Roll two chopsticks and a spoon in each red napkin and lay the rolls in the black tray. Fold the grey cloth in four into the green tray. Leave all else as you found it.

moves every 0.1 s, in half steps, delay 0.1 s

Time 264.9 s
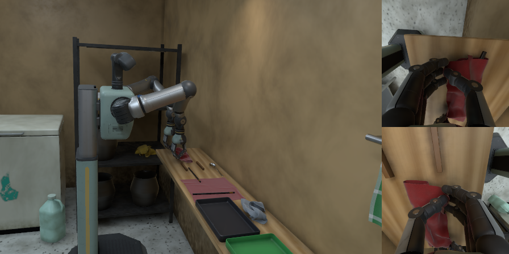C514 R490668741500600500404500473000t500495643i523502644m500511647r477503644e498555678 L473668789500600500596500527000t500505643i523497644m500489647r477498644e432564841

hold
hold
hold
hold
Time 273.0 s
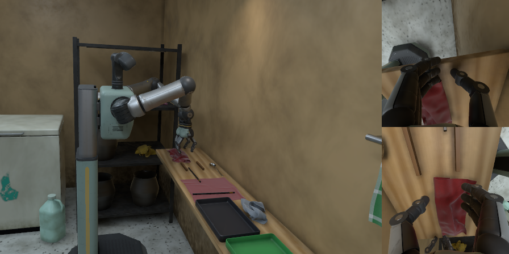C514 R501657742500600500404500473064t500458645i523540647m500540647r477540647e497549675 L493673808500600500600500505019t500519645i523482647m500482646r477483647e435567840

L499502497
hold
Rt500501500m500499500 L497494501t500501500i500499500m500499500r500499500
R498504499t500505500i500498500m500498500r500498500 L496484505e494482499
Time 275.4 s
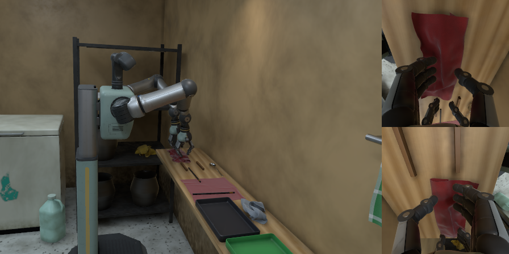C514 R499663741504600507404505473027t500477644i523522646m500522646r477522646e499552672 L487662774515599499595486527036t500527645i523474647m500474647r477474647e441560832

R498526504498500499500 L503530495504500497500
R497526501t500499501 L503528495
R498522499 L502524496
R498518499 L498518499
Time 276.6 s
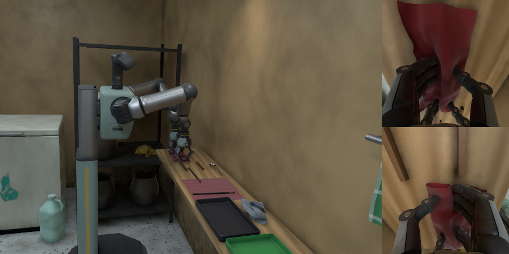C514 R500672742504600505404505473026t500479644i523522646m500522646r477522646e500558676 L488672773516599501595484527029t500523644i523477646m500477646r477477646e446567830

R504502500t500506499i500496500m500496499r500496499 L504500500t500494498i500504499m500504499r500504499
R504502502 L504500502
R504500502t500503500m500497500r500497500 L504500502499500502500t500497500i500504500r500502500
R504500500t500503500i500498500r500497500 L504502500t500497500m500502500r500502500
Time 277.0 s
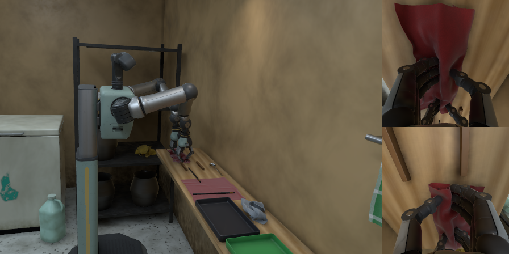C514 R501672742504600505404505473015t500485642i523518646m500518645r477518645e500558676 L490671774514599501595486527019t500517642i523481646m500481645r477481645e446567830

R506502501i500497500m500497500r500497500 L506502501i500503500
R506502501t500503500r500497500 L504500500t500497500i500503499m500502500r500502500
Ri500497500m500497500r500497500 L504500502501500503500i500503499m500502500r500502500
R502500501t500503500r500497500 L504500502t500497500i500503500m500502500r500502500
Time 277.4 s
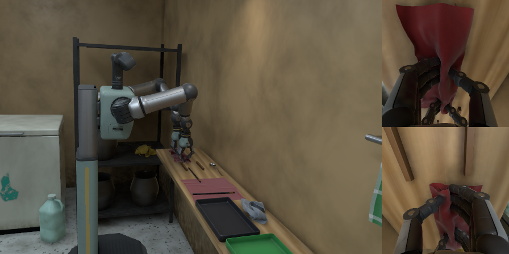C514 R502672743504600505404505473010t500488642i523515646m500516645r477515646e500558677 L491671774514599501595486527015t500515643i523482646m500483645r477483645e446567829

R504500500i500497500m500497500 L504500500i500503500m500502500r500502500
Rt500503499r500497499 Lt500497499i500504499m500502500r500502500
Rt500503499i500497499m500497499r500496499 L500502500t500497499i500504499m500502500r500502500
R500502500 L500502500t500497499i500504499m500502500r500502500
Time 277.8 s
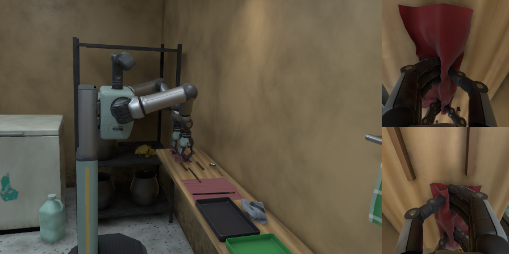C514 R503671743504600505404505473006t500490642i523512645m500513646r477514646e500558677 L492671774513599501595487527011t500514643i523484646m500485645r477486645e447567829

Rm500497500
Rm500498500 Lt500497499i500504499
Rt500499501i500501501m500500501r500499500 Lm500501500r500501500
Rt500500501i500500501m500499500
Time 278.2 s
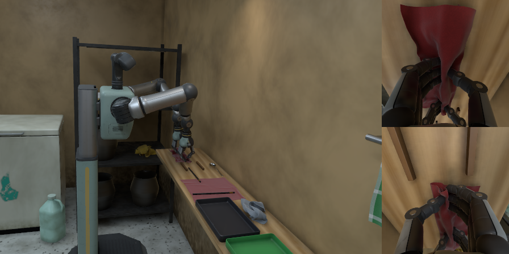C514 R503671743504600505404505473004t500490642i523511645m500513646r477512645e500558677 L492671774513599501595487527008t500512642i523485646m500486645r477487645e447567829

Rt500501500r500499500 Lt500497500m500501500r500501500
Rt500503499i500498500m500498499r500498500 L498500499499500502500r500501500
R498498499t500504499i500498499m500497499r500497500 L498496499i500503500m500501500
R500492500i500498499 L498492499499500502500t500497499i500504500m500502500r500502500
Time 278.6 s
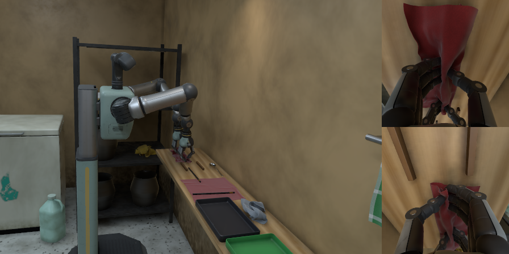C514 R503671743504600505404505473004t500491643i523511646m500512646r477511645e500558677 L492671774512599500595488527007t500512643i523486646m500487645r477487645e447567829

R500488500499500502500 L498488499499500502500e500488496
R500482500t500502499i500498500m500497499r500497499 L500484500498500504500t500496499i500504499r500502500e497482496
R498480499t500502499 L501482498498500504500i500504499m500502500r500502500
R498478499t500501500m500498500r500499500 L501482498498500504500
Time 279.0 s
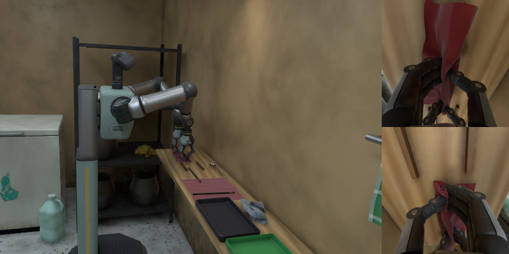C514 R503667743503600505404504473000t500493642i523509645m500511645r477508645e499556676 L492668774510600499596491528006t500510643i523488646m500487646r477489646e446564829

R500478500t500498501i500501501m500499500r500501501 L500482500500500504500t500496499i500503499m500503499
R501482498499500502500 L500482500500500504500i500503499m500504499r500502499
R499486497 L501486498498500504500
R500490500 L500492500r500503499
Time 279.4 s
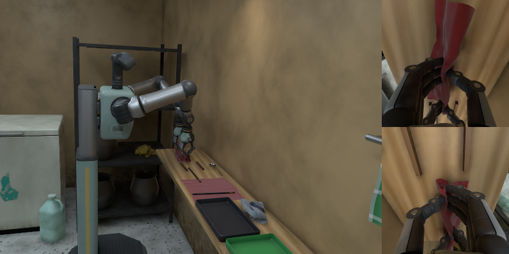C514 R503663743502600505404503473001t500492643i523509646m500510646r477509646e499554675 L492664774507600499596494528003t500509643i523490645m500489646r477490645e446562828

L498496499t500497499i500502500r500502500
R498500499 Lm500502500
Lr500501500
L498502499i500501500r500501500
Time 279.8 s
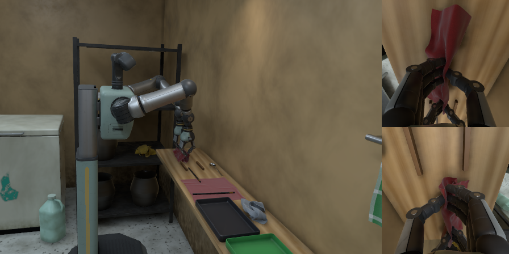C514 R504662743502600505404503473001t500492643i523509646m500510646r477509646e498553675 L492663774506600498596494528000t500507642i523492645m500490646r477492645e445561828

Li500501500m500503499
Lt500497500r500501500
Li500501500
Lt500497499m500504499r500501500
Lt500497499i500502500r500502500
R498504499 L498504499t500496498m500505498
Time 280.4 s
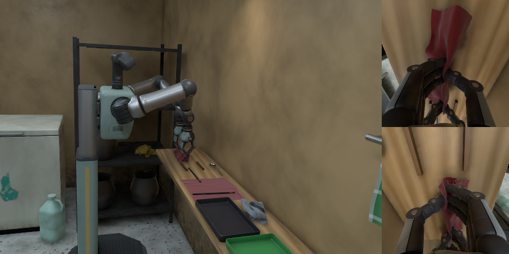C514 R504662743502600505404503473001t500492643i523509646m500510646r477509646e498553675 L492663774506600498596494528000t500506643i523494645m500489646r477494645e445562828

R496512498 L496512498501500498500i500502499m500506498
R496520498501500498500e500504509 L496518498502500496500t500495498
R495524497500500496500 L495522497502500496500
R495526497 L495524497503500495500r500501500
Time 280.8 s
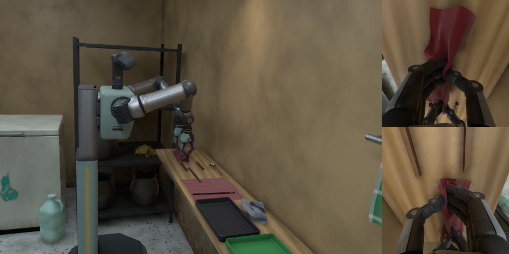C514 R503665743503600505404504473001t500492643i523509646m500510646r477509646e499554675 L492666774508600499596493528000t500506643i523496644m500489646r477495645e446563828

R495526497501500498500 L495524497501500494500
R495522497502500496500 L495520497501500494500
R495516497 L495518497502500496500
R495512497 L494516499502500496500t500497499m500506498
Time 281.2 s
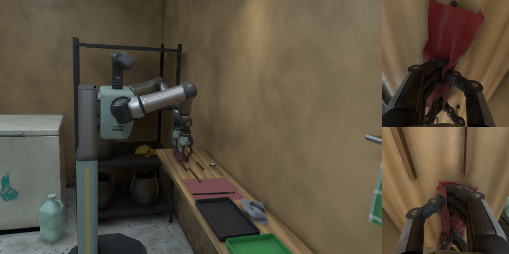C514 R502670743505600505404507473001t500492643i523509646m500510646r477509646e499556677 L491670774512599500595488528000t500505642i523495644m500488647r477497644e446565829

R495506497 L492510498t500501501i500498501m500504499r500495502
R493502497501500498500 L492506498501500498500t500507502i500494502m500499500r500490503
R493502497t500497501i500502500m500501500r500501500 L492506498501500498500t500509502i500492502m500498500r500489503
R493502497t500493502i500505501m500504501r500505501 L490506498502500496500t500508502i500494501r500490502
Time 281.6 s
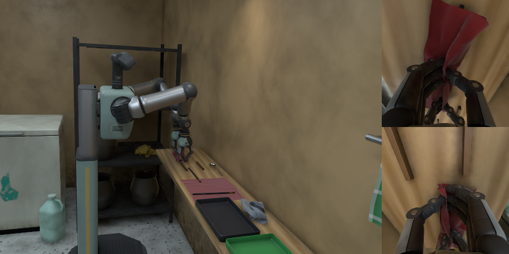C514 R501671742506600506404508473001t500491643i523510646m500510646r477509646e500557677 L490671774514599501595486527003t500510644i523492645m500490646r477493645e446566829

R493502497t500492502i500505501m500505501r500506501 L490506498t500507501i500492501m500494501r500488502
R493500497 L490506498501500498500t500504500
R493502497501500498500t500494500i500505500m500504500r500507500 L490506498501500498500t500505500i500490501m500491501r500485503
R492502498t500497500m500503500r500504500 L490506498t500503500i500495501
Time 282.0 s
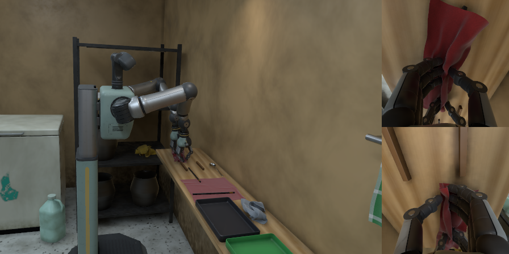C514 R500671742507600506404508473013t500484645i523514646m500515646r477515646e500557676 L489671773516599501595484528012t500517645i523484646m500487645r477488645e446566830

R492502498t500495500i500507500m500505500r500506500 L490506498503500499500t500505500i500496500m500489502r500483503
R493502497t500497500m500503500r500503500 L490506498i500499500r500485503
R493502497t500495500i500508500m500505500r500504500 L491508496t500506500i500496500m500488502r500482503
Rt500497500m500503500 L493508497500502500500t500503500i500498500r500484503
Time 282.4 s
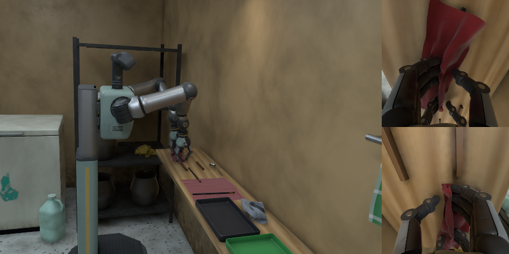C514 R498671742507600506404508473022t500479645i523520646m500519646r477520646e500557676 L488670773517598502595483528023t500521645i523480647m500480646r477481645e446566829

R496502498t500495500i500508501m500505500r500504500 L492510498t500505500i500495500m500487502r500481503
R498498499m500503500 L494506499t500503500i500497500
R500492500t500494500i500509501m500505500r500505500 L494502499t500506500i500495500m500486502r500480502
R500486500499500502500t500497500i500506500m500503500r500503500 L496494500500500504500t500503500i500497500m500490501r500483502
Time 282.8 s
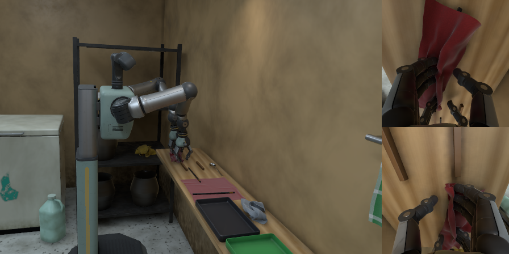C514 R498670742507600506404508473032t500475645i523528647m500524646r477524646e499556676 L488670773517598501595483527037t500526645i523475647m500472647r477472646e445565830

R502478501t500494500m500505500r500505500 L497484501499500506500t500506500i500495500m500489501r500482501
R504476502499500502500t500497500i500499500m500503500r500503500 L502478501499500506500t500504500i500497500m500496500r500489501
R503480499500500504500t500494500i500501500m500506500r500506500 L504478500499500506500t500506500i500494500m500500499r500501500
R503484499500500504500t500497500i500501500m500503500r500503500 L504482500499500506500t500506500i500495500m500502499r500508499
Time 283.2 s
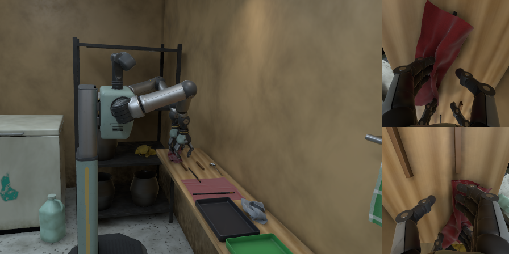C514 R499666742505600505404506473040t500470645i523530647m500528646r477528646e499554675 L488666773513599500595488528050t500531645i523471647m500463647r477456648e445564830

R503488499498500504500t500494500i500504500m500505500r500505500 L506488501497500507500t500506500i500494500m500500499r500507499
R504492502498500504500t500497500i500502500m500502500r500502500 L506492501497500507500t500505500i500495500m500499500r500503499
R504494502t500495500i500504500m500505500r500505500 L505494503499500506500t500506500i500495500m500497500r500499500
R504496500498500504500t500497500i500502500m500503500r500503500 L504496500499500506500t500503500i500497500m500498500r500499500
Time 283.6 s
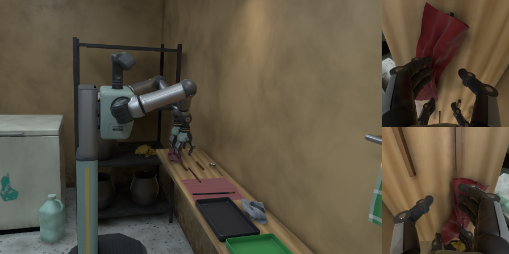C514 R500663742502600504404503473049t500466645i523533647m500533646r477532646e499553674 L489663773507600498596493528055t500536645i523465647m500464646r477463647e444562830

R504496500t500495500i500505500m500505500r500505500 L506496501497500507500t500505500i500495500m500495500r500496500
R504498502498500504500t500497500i500503500m500502500r500502500 L506498501497500507500t500503500i500498500m500498500r500498500
R502498501t500495500i500505500m500505500r500505500 L504498502499500506500t500506500i500495500m500495500r500495500
Rt500496500 L502498501t500505500i500495500m500495500r500495500e503490493
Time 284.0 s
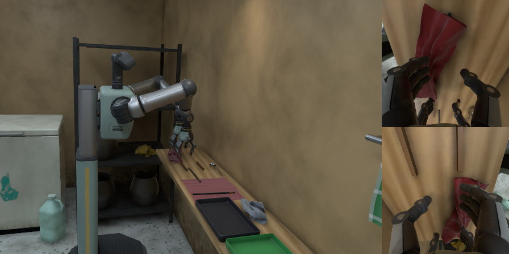C514 R501662743499600503404500473057t500462645i523537646m500537646r477537646e498553675 L490662774502600497596499528063t500541645i523461647m500461646r477461647e445562829

Lm500496500
hold
hold
hold
R496494503498502499500t500498500i500502500m500502500r500502500 L494484513502500501500t500497500i500503500m500503500r500503500
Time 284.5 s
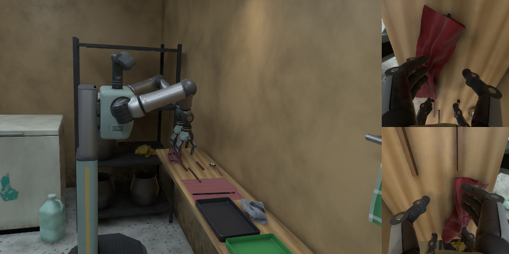C514 R501662742499600503404500473064t500459645i523540646m500540646r477540646e498553675 L491662774501600497596500528071t500545645i523456647m500457646r477456647e446561828

R493486506496504500500 L488464530504500502500t500496500i500502500m500502500r500502500
R487482509496506500500t500497500i500503500m500502500r500503500 L484456543504500502500t500499500i500501500r500501500
R486486511496506498500t500498500i500501500r500501500 L480460548504500502500t500497500i500503500m500504500r500503500
R483492516498508499500t500496500i500503500m500503500r500503500 L479466554t500495500i500505500m500505500r500505500
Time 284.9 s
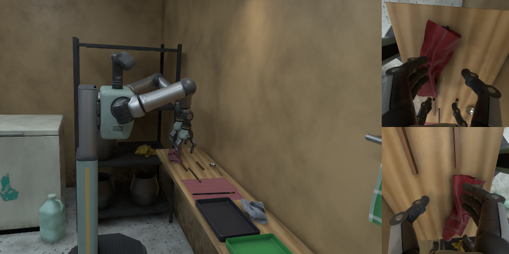C514 R500659744499600501403500476067t500457645i523542646m500542646r477542646e497551677 L489656780500600499596500528067t500543645i523458647m500458646r477458647e441557831

R480498524500512500500t500498500i500501500m500502500r500501500e492498527 L476472560m500505500r500505500
R474502532500514500500t500496500i500504500m500504500r500504500 L470474568t500495500i500505500m500505500r500505500
R468502540499516502500t500499500i500502500m500501500r500501500 L466476572t500495500i500505500m500505500r500505500e436488536
R463502549499518502500t500496500i500505500m500504500r500504500 L466478572t500495500i500505500m500505500r500505500e434476526
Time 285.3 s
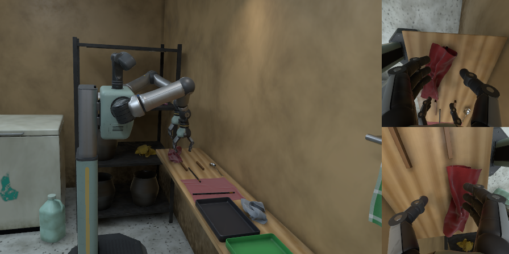C514 R496658749500600500401500484072t500454645i523544647m500544646r477544646e496551683 L484648793500600499596500528057t500538645i523463647m500463646r477463647e429555839

R462502553499518502500t500499500i500501500m500501500r500501500 L467480571t500497500i500501500m500501500r500501500e436478523
R463502549499518502500t500495500i500504500m500504500r500505500 L468482567t500494499i500503499m500503500r500503499
R466502548499518502500t500498500i500501500m500501500r500502500 L470482563t500497500i500503500r500503500
R469504543499516502500t500495500i500504500m500504500r500504500 L474484554t500496500i500505500m500505500r500505500
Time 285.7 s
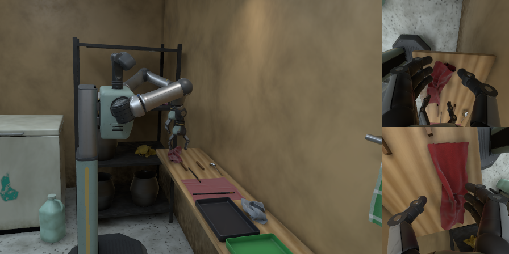C514 R488658760498600499400498497077t500452645i523547647m500547647r477547647e493554693 L477644809500600499596500528049t500534645i523466647m500467647r477467647e415552845

R474502532499512502500t500495500i500505500m500505500r500505500 L479488541t500499500i500501500m500501500r500501500
R486502516500508500500m500505500 L487494523t500495500i500502500m500502500r500502500
Lt500499500i500502500m500502500r500502500
Lt500497500
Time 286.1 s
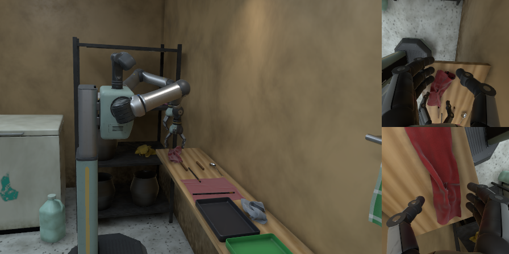C514 R482659768497600498400497508088t500447645i523552647m500552647r477552647e490556700 L472641819500600499596500528042t500530645i523470647m500470647r477470647e407554849

Lt500501500
hold
Lt500501500
R497500488500496500500t500506500i500497500m500496500r500496500 L498504490501504498500t500499500
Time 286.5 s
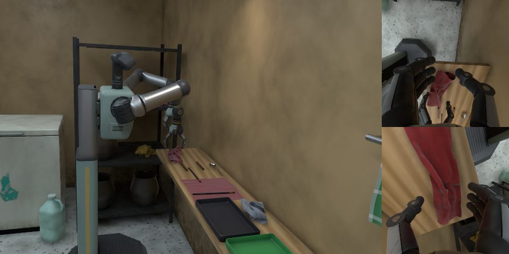C514 R482659768497600499400497508089t500446645i523552647m500553647r477553647e490556700 L472641819500600499596500528040t500529645i523472647m500472647r477472647e407553849

R492498470501492498500i500495500m500495500r500495500 L497512479501508498500t500495499i500502500m500502500r500502500
R488496455504490497500t500506500i500492500m500492500r500492500 L496518467500512500500t500498500i500503500m500503500r500503500
R488494446504488497500t500505500i500495500m500495500r500495500 L494522457500514500500t500498500i500502500m500502500r500502500
R487494443501488498500t500507500i500494500m500493500r500493500e509478458 L495526454500516500500e523494489
